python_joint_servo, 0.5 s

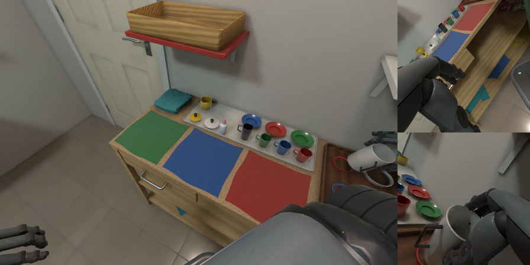R joints -46 33 72 87 111 -71 -57, 125 -723 123, 46 4 -89, 87 -21 44, 66, tips 22 5 124, 28 90 124, 6 84 124, -19 118 117. L joints -21 54 27 126 -82 95 117, 312 280 183, 1 0 -100, -17 99 0, 96, tips 17 13 122, 29 -106 123, 6 -107 125, -18 -107 121. Torso joints 609. Base. Head -28 48. Camera 120 -38 602, 59 -31 -74, -47 -88 0
right.servo_j([-0.800, 0.576, 1.263, 1.520, 1.939, -1.246, -1.000])
right.gripper.move(0.066)
right.move_thumb(0.022, 0.005, 0.124)
right.move_index(0.028, 0.090, 0.124)
right.move_middle(0.006, 0.084, 0.124)
right.move_ring(-0.019, 0.118, 0.117)
left.servo_j([-0.371, 0.934, 0.472, 2.191, -1.426, 1.658, 2.042])
left.gripper.move(0.096)
left.move_thumb(0.017, 0.013, 0.122)
left.move_index(0.029, -0.106, 0.123)
left.move_middle(0.006, -0.107, 0.125)
left.move_ring(-0.018, -0.107, 0.121)
torso.move(0.609)
base.move(0.000, 0.000, 0.000)
head.move(-0.490, 0.839)

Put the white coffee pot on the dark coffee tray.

right.servo_j([-0.772, 0.737, 1.342, 1.145, 1.985, -1.473, -1.201])
right.gripper.move(0.051)
right.move_thumb(0.024, 0.037, 0.120)
right.move_index(0.027, 0.079, 0.126)
right.move_middle(0.006, 0.071, 0.122)
right.move_ring(-0.019, 0.118, 0.116)
left.servo_j([-0.371, 0.934, 0.472, 2.190, -1.426, 1.658, 2.041])
head.move(-0.488, 0.838)
